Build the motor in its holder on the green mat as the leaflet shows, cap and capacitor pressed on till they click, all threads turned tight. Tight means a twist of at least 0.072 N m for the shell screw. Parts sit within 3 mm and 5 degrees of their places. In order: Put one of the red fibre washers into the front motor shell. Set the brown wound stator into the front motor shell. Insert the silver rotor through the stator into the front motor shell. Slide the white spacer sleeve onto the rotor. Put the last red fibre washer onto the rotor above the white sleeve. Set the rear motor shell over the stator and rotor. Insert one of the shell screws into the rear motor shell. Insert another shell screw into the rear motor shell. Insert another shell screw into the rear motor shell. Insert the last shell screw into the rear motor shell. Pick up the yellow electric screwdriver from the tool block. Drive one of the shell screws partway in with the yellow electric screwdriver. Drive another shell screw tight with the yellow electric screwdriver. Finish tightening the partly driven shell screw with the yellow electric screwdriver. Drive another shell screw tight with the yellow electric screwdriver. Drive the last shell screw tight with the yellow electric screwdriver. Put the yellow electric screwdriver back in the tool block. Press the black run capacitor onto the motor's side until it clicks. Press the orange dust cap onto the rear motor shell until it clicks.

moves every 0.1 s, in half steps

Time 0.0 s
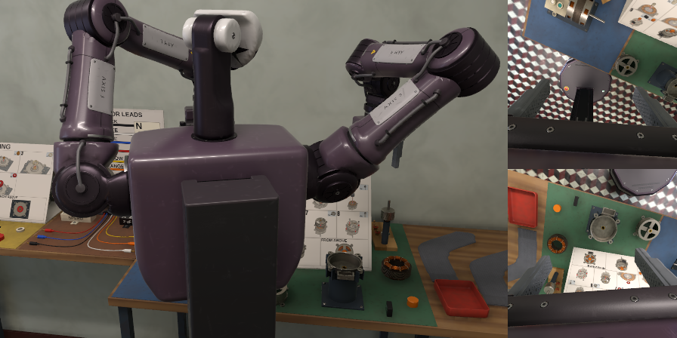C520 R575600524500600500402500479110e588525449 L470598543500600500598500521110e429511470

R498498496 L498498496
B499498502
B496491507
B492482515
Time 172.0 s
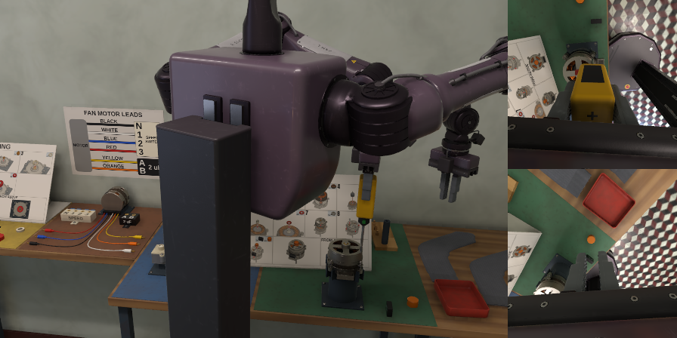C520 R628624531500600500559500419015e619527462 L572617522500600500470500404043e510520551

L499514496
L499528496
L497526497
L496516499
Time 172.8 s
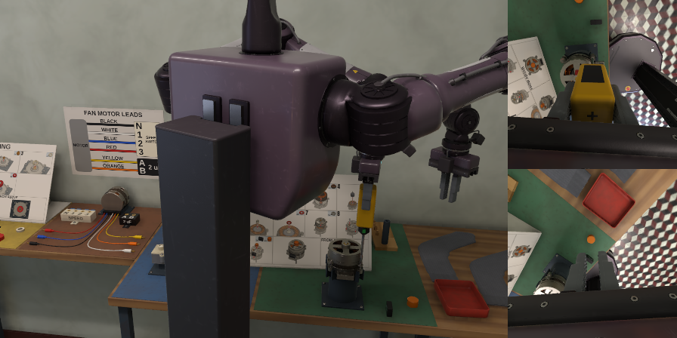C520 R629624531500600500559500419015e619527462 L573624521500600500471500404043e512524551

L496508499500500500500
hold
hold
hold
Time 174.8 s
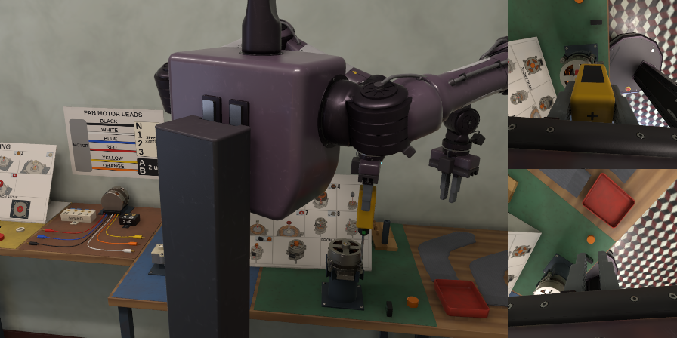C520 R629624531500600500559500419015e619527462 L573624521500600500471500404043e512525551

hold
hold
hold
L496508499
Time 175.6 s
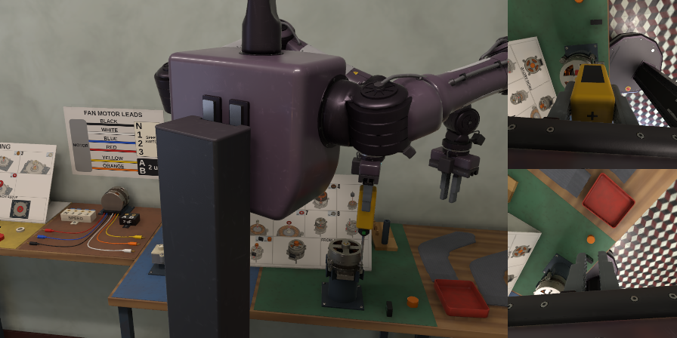C520 R629624531500600500559500419015e619527462 L573625521500600500471500404043e512525551

hold
hold
hold
hold
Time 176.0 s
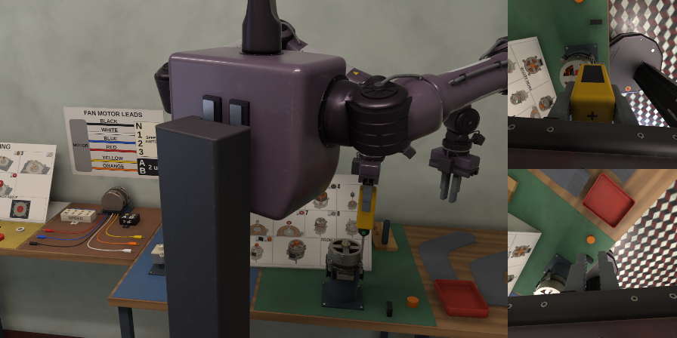C520 R629624531500600500559500419015e619527462 L573625521500600500471500404043e512525551

hold
hold
hold
hold
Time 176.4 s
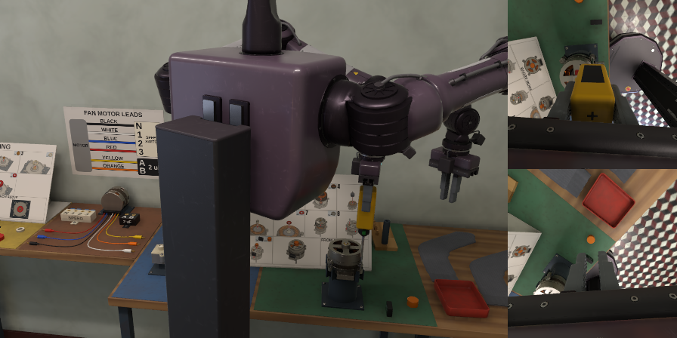C520 R629624531500600500559500419015e619527462 L573625521500600500471500404043e512525551

hold
hold
hold
L494504500500498500500
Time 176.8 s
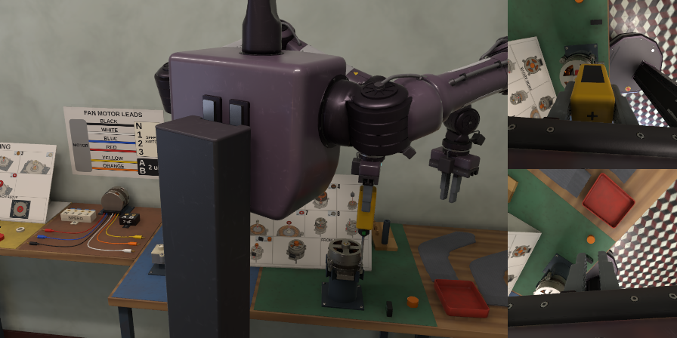C520 R629624531500600500559500419015e619527462 L573625521500600500471500404043e512525551

L494502500500492500500
L496500499500486500500
L496498499500484500500
L496496499500486500500
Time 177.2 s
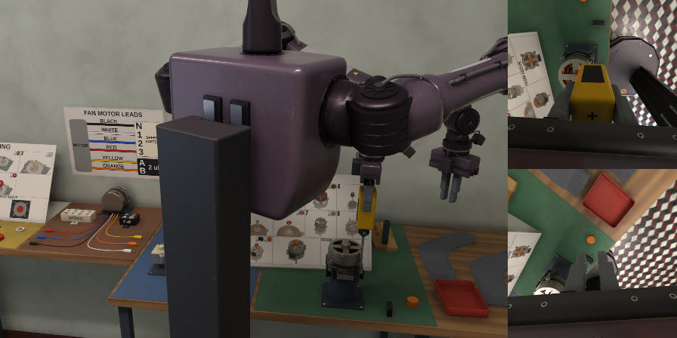C520 R629624531500600500559500419015e619527462 L573625521500600500480500402043e512526552

L496496499500492500500
hold
hold
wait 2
L494496500
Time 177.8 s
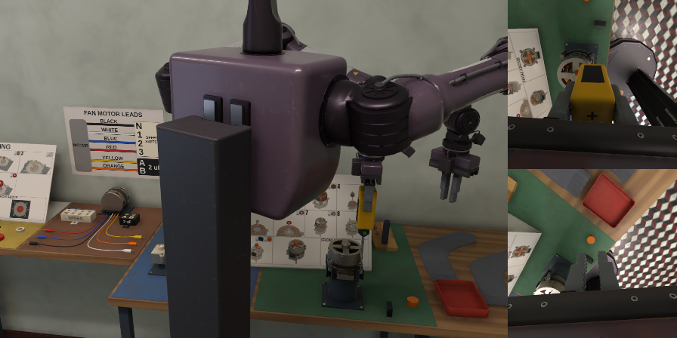C520 R629624531500600500559500419015e619527462 L573625521500600500484500401043e512526552

hold
L494496500
hold
hold
L494498500501508502500
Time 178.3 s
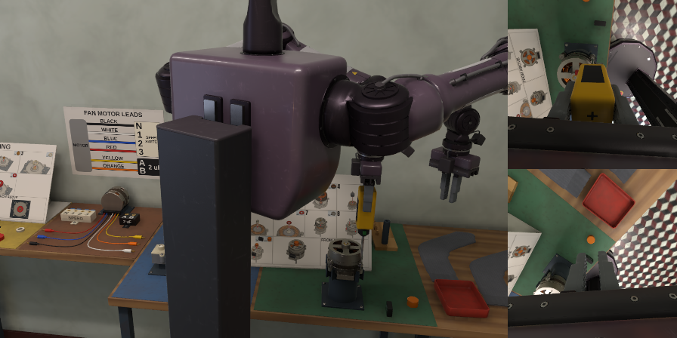C520 R629624531500600500559500419015e619527462 L573625521501600500484500401043e511526553

L494502500501518502500
L494504500501520502500e508494490
L494506500501516502500
L496506499501510502500
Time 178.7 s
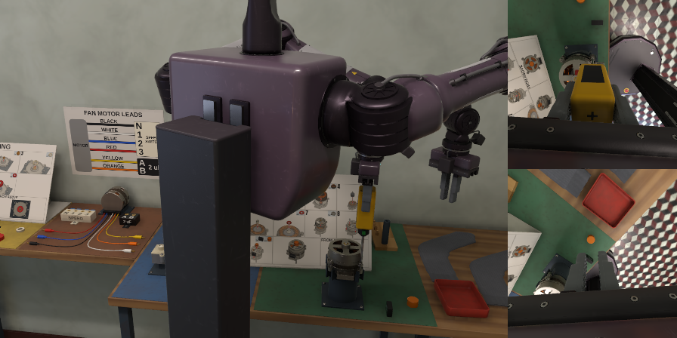C520 R629624531500600500559500419015e619527462 L573625521501600500473500404043e512525552

L496506499501506502500
hold
hold
L494506500
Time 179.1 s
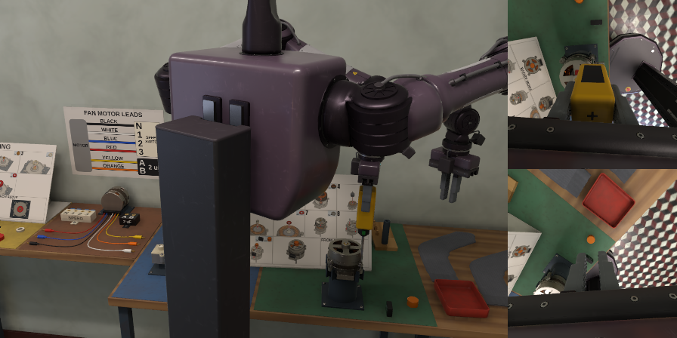C520 R629624531500600500559500419015e619527462 L573625521500600500471500404043e512524551

hold
hold
hold
hold
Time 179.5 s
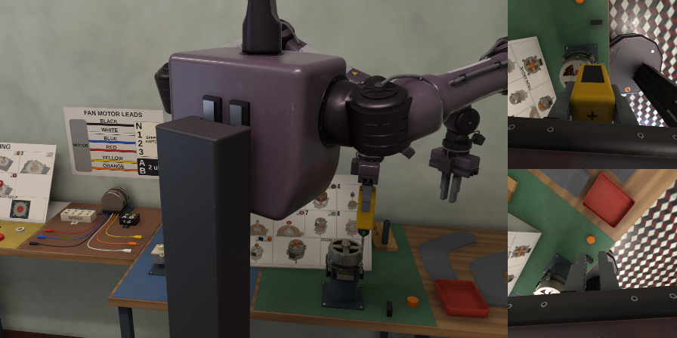C520 R629624531500600500559500419015e619527462 L573625521501600500472500404043e512525552

hold
hold
L494506500501502502500
L494504500501496502500
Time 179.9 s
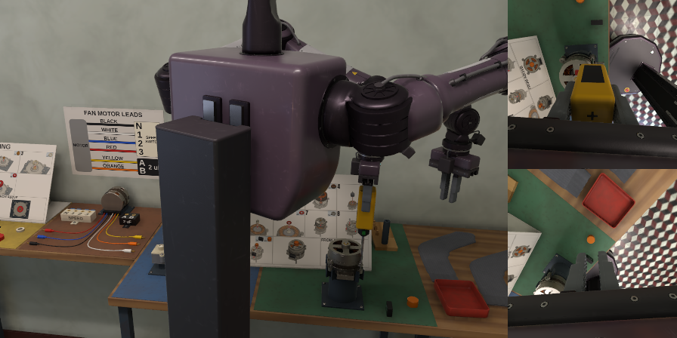C520 R629624531500600500559500419015e619527462 L573625521500600500473500404043e512525552

L494502500501490502500
L494500500501488502500
L494498500501488502500
hold
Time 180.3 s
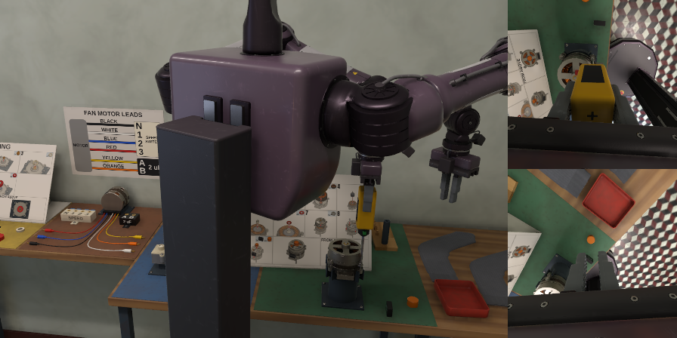C520 R629624531500600500559500419015e619527462 L573625521500600500484500401043e511526552

hold
hold
L494500500501508502500
L494504500501518502500
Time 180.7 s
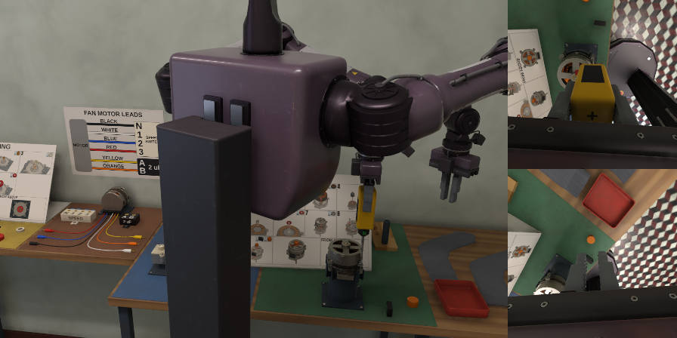C520 R629624531500600500559500419015e619527462 L573625521501600500482500402043e511526552

L494506500501520502500
L494508500501520502500
hold
hold
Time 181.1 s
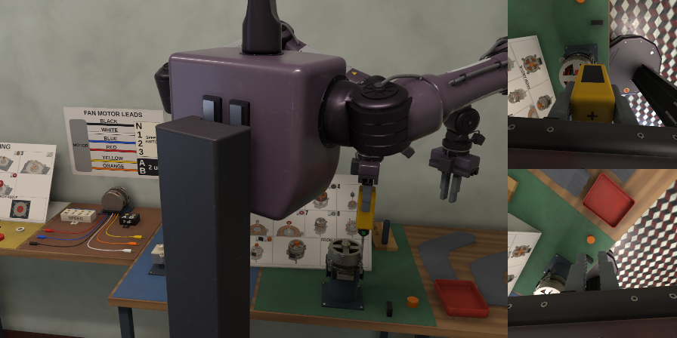C520 R629624531500600500559500419015e619527462 L573625521501600500473500404043e511525552

hold
hold
L494508500501504502500
hold
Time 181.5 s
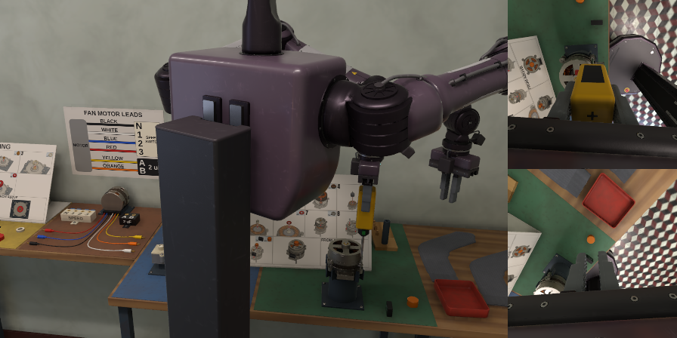C520 R629624531500600500559500419015e619527462 L573625521501600500473500404043e511525552

hold
hold
hold
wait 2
L494508500501502502500
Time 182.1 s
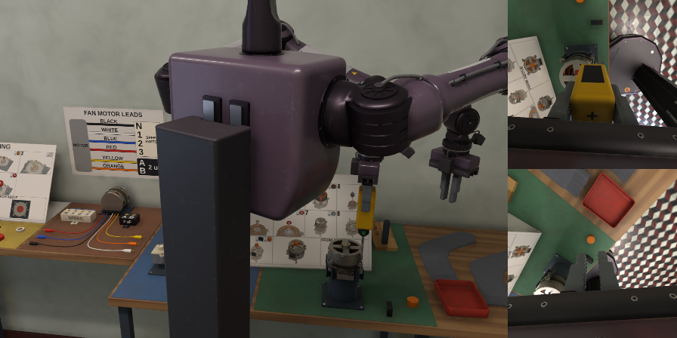C520 R629624531500600500559500419015e619527462 L573625521501600500472500404043e512525552

L494506500501496502500
L494504500501488502500
L494502500501482502500
L496500499501484502500
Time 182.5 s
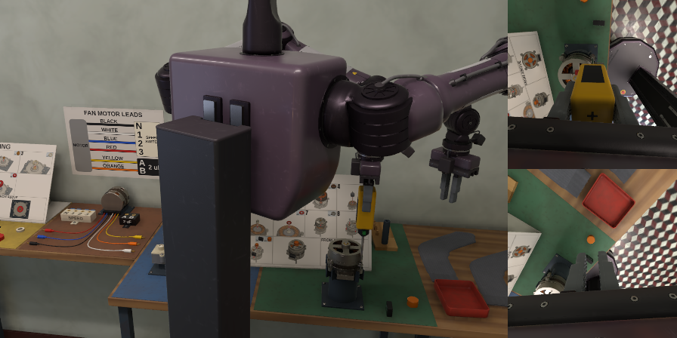C520 R629624531500600500559500419015e619527462 L573625521501600500481500402043e511526552

L496500499501490502500
hold
hold
L494476500e500484494
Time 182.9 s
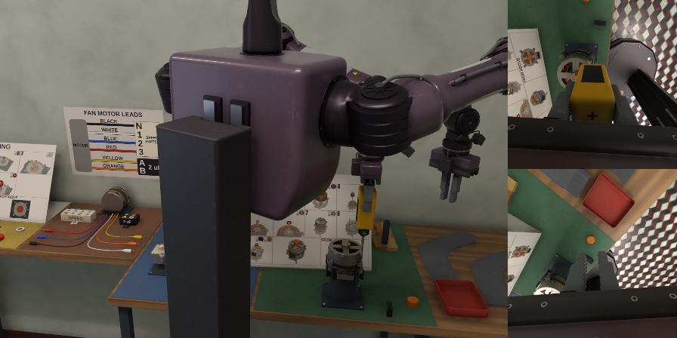C520 R629624531500600500559500419015e619527462 L573625521500600500484500401043e512526552

L492450502e491468496
L485430514500502500500e476460504
L473426530500506500500e461460517
L454450554500510500500e444470532
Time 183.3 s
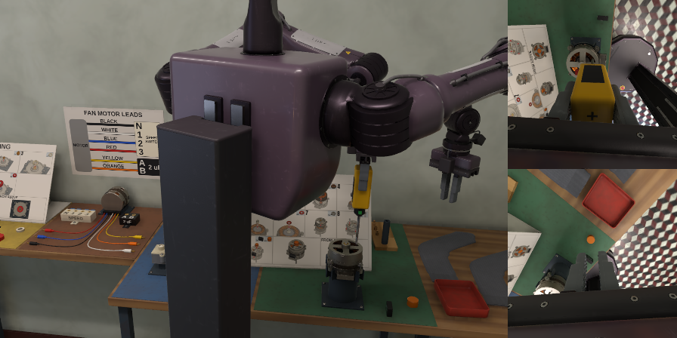C520 R629624531500600500559500419015e619527462 L569611526500600500481500402043e506518554

L439484574500514500500e434484540
L434506580500514500500e432496541
L443516571500512500500e443502534
L464528543500508500500e472512520
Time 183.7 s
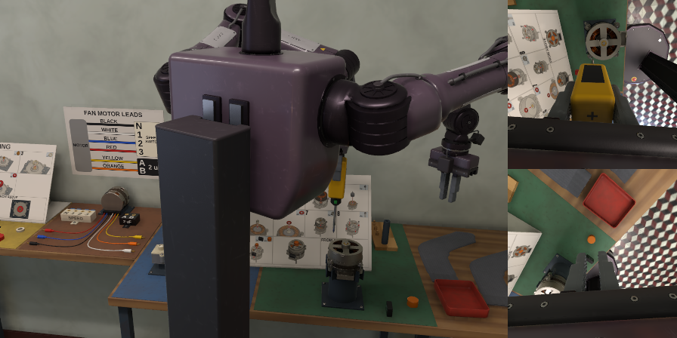C520 R628624531500600500559500419015e619527462 L556613542500600500472500404043e491516563

L485534514e498518509
L498520499
L499504496
hold
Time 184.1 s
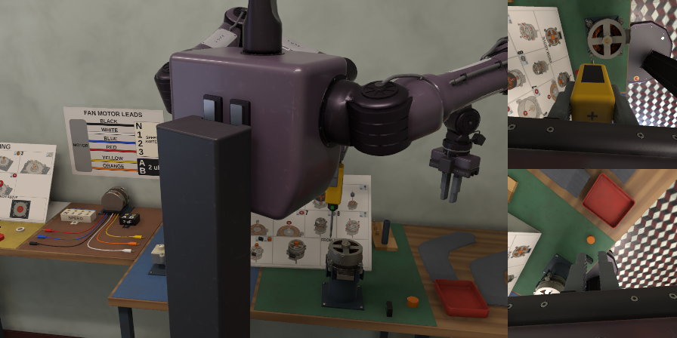C520 R629624531500600500559500419015e619527462 L556617543500600500471500404043e490518564

hold
hold
hold
hold
hold
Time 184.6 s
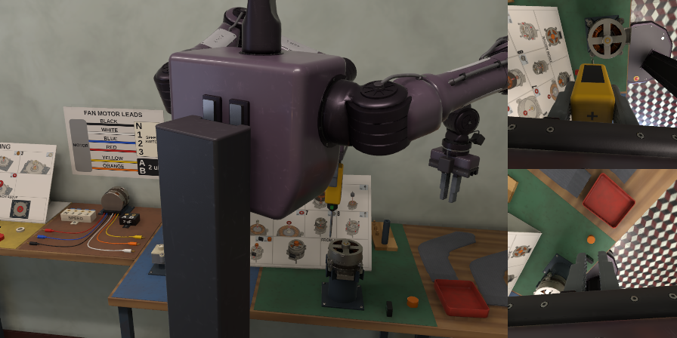C520 R629624531500600500559500419015e619527462 L555617543500600500471500404043e490518564

hold
L500512500
L502528501
L500528500
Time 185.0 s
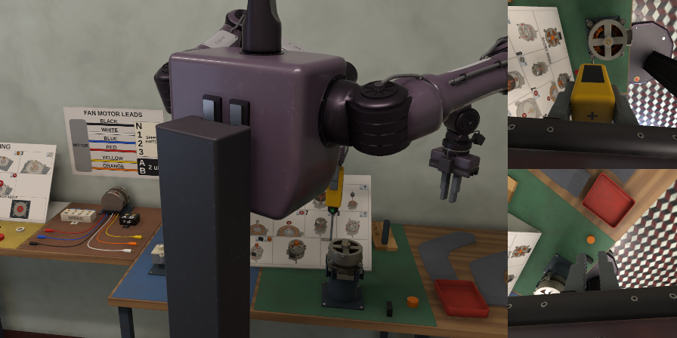C520 R629624531500600500559500419015e619527462 L556621543500600500471500404043e492520564

L498518499
L496512499
L496508499
L496506499
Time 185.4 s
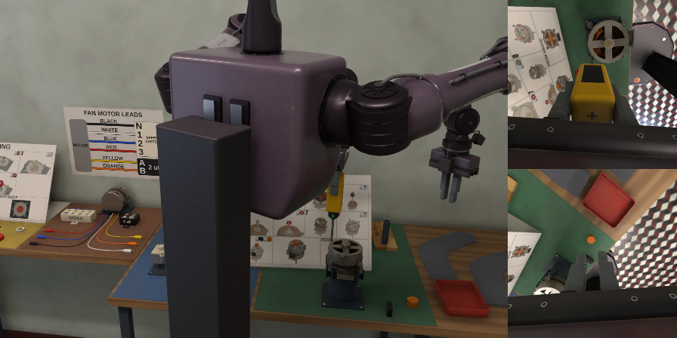C520 R629624531500600500559500419015e619527462 L556624543500600500471500404043e492522565

hold
hold
L496506501
hold
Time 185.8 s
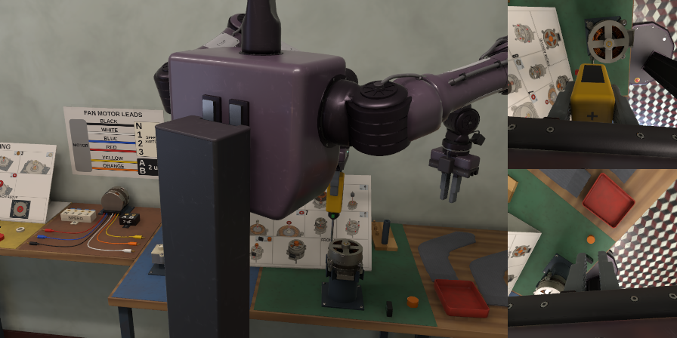C520 R629624531500600500559500419015e619527462 L557624543500600500471500404043e493522565

hold
hold
L496508499
hold
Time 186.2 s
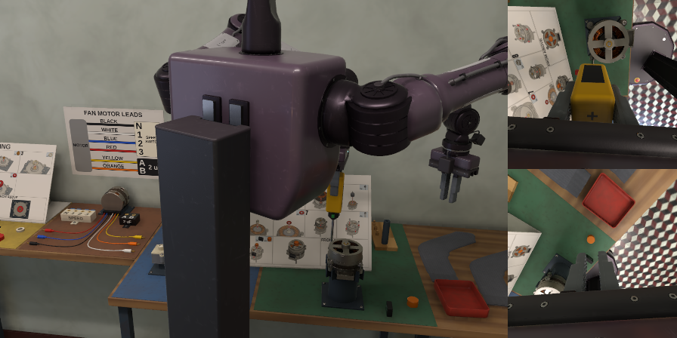C520 R629624531500600500559500419015e619527462 L557624543500600500471500404043e493522565

hold
hold
hold
hold
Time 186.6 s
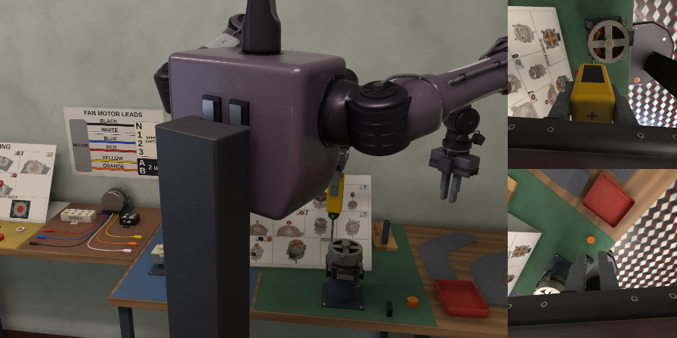C520 R629624531500600500559500419015e619527462 L557624543500600500471500404043e493523565

hold
L494508500
hold
hold
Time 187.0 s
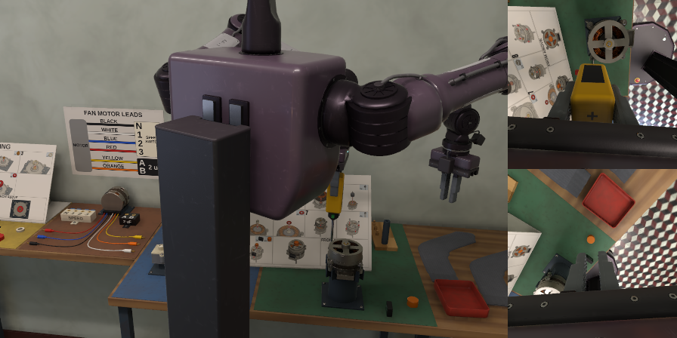C520 R629624531500600500559500419015e619527462 L556624543500600500471500404043e493523565

L496508501
hold
hold
L496508499
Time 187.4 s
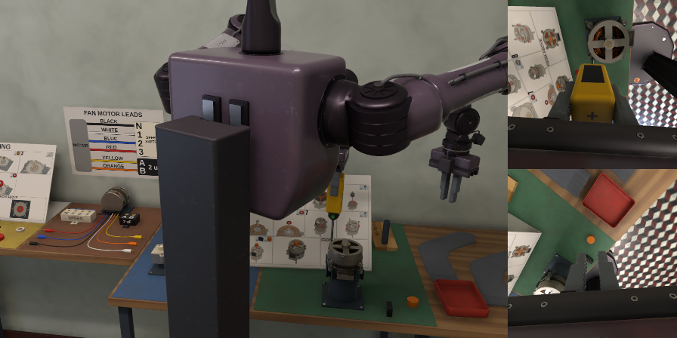C520 R629624531500600500559500419015e619527462 L557624543500600500471500404043e493523565

hold
hold
hold
L494508500
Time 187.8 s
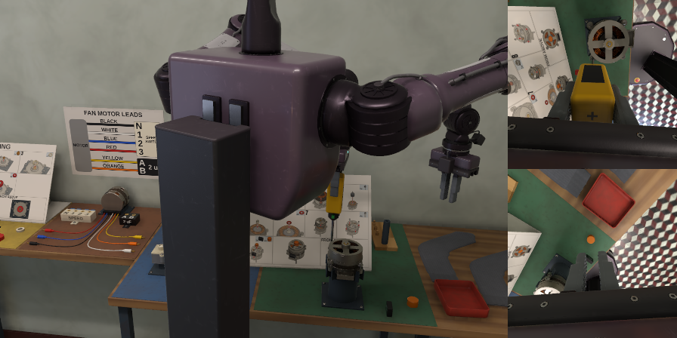C520 R629624531500600500559500419015e619527462 L557624543500600500471500404043e493523565

hold
L496508499
hold
hold
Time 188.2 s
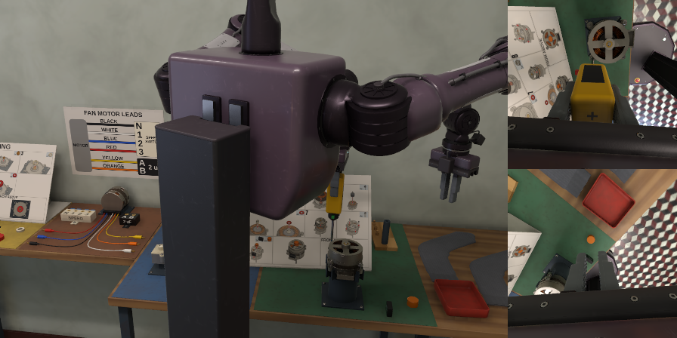C520 R629624531500600500559500419015e619527462 L557624543500600500471500404043e493523565

hold
hold
hold
hold
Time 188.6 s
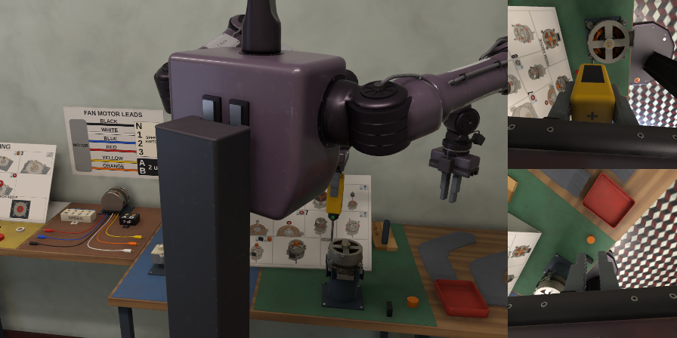C520 R629624531500600500559500419015e619527462 L557625543500600500471500404043e493523565

hold
hold
hold
hold
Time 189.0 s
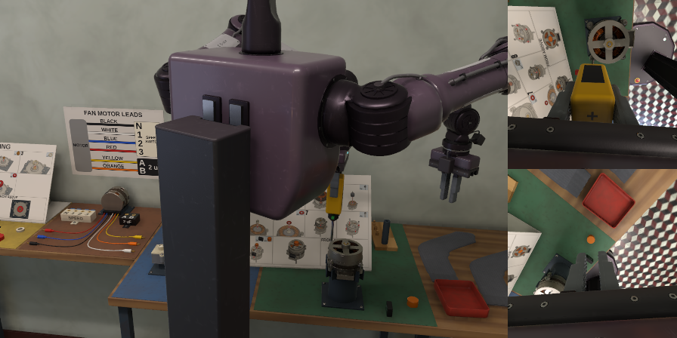C520 R629624531500600500559500419015e619527462 L557625543500600500471500404043e493523565

hold
hold
hold
hold
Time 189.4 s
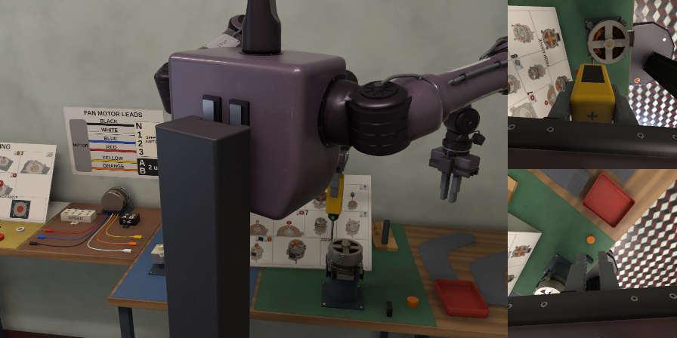C520 R629624531500600500559500419015e619527462 L557625543500600500471500404043e493523565

L496504499500500500500
L496502501500492500500
L496500499500486500500
L496498499500484500500
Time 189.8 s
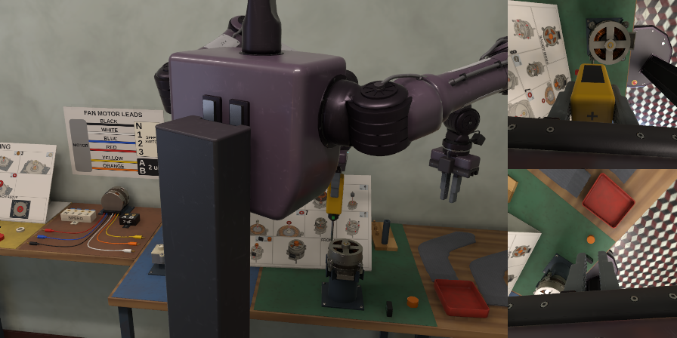C520 R629624531500600500559500419015e619527462 L557625543500600500478500402043e493524565

L496496499500486500500
hold
L496496499
hold
hold
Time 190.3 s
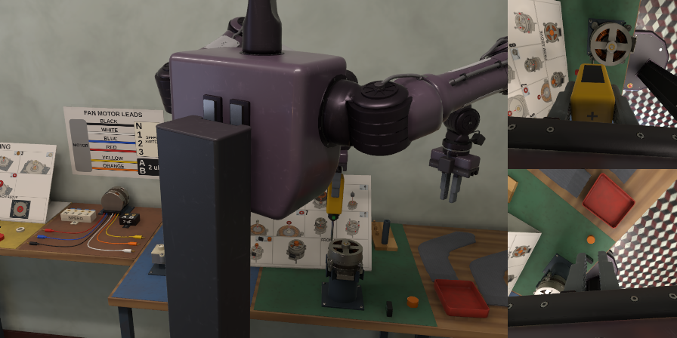C520 R629624531500600500559500419015e619527462 L556625543500600500485500401043e492524565

hold
L496498499500510500500
L496502499500518500500
L496504499500520500500e509494494
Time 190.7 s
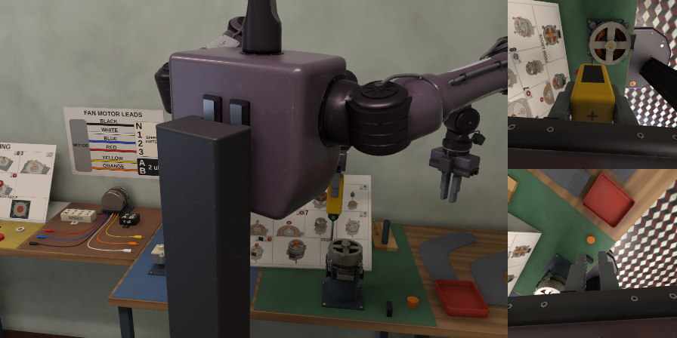C520 R629624531500600500559500419015e619527462 L556625543500600500478500403043e492524565

L496506499500520500500
hold
hold
hold
hold
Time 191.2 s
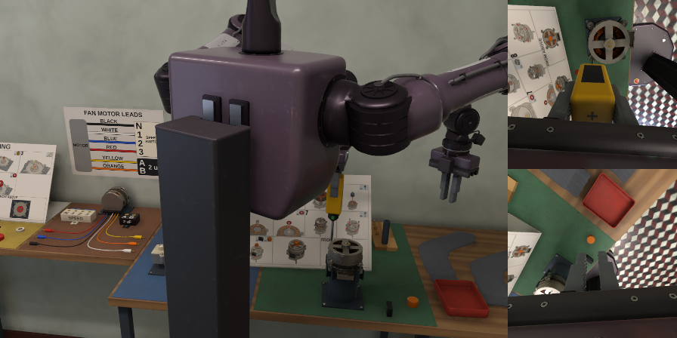C520 R629624531500600500559500419015e619527462 L556625543500600500472500404043e493523565

hold
hold
hold
hold
